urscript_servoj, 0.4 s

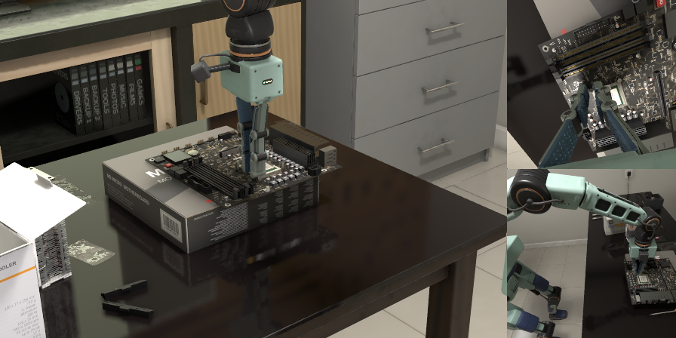R joints 5 68 17 56 -19 59 -73, 689 23 852, 0 -1 -100, 100 -9 1, 12. Torso joints 403. Camera -322 778 1416, 73 -54 -42, -61 -80 -2
servoj([0.0917, 1.1797, 0.2895, 0.9709, -0.3295, 1.0269, -1.2811])
rq_move(233)
set_torso([0.403])

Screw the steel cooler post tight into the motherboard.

servoj([0.1031, 1.1839, 0.3135, 0.9747, -0.3562, 1.0237, -1.4082])
rq_move(255)
